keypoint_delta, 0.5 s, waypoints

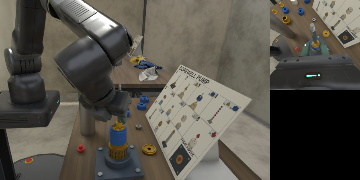R -39 237 433, 22 77 61, 94 0 -34, 35. Base. Camera 1129, 2 33 94, 100 -6 0

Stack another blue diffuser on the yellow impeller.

R506394491454499508520499500 B500500500
